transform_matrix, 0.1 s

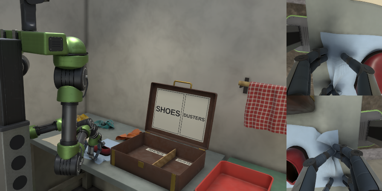R 374 -62 805, 0 0 -100, -100 0 0, 0, tips 0 -7 145, 12 4 146, -12 4 146. L 372 67 797, 0 0 -100, 100 0 0, 32, tips 0 25 145, 12 -24 146, -12 -24 146. Base. Camera -603 -1075 1532, 80 56 -23, 58 -81 5
right matrix: -0.002 -1.000 0.001 0.374 -1.000 0.002 0.002 -0.062 -0.002 -0.001 -1.000 0.805; gripper: 0.000; thumb: 0.000 -0.007 0.145; index: 0.012 0.004 0.146; middle: -0.012 0.004 0.146
left matrix: -0.001 1.000 0.002 0.372 1.000 0.001 0.003 0.067 0.003 0.002 -1.000 0.797; gripper: 0.032; thumb: 0.000 0.025 0.145; index: 0.012 -0.024 0.146; middle: -0.012 -0.024 0.146
base: 0.000 0.000 0.000

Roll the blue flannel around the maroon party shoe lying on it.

right matrix: -0.003 -1.000 0.000 0.374 -1.000 0.003 0.002 -0.062 -0.002 0.000 -1.000 0.805; thumb: 0.000 0.020 0.128; index: 0.012 -0.016 0.135; middle: -0.012 -0.017 0.134
left matrix: -0.002 1.000 0.002 0.374 1.000 0.002 0.003 0.067 0.003 0.002 -1.000 0.795; gripper: 0.022; thumb: 0.000 0.020 0.145; index: 0.012 -0.019 0.146; middle: -0.012 -0.020 0.146
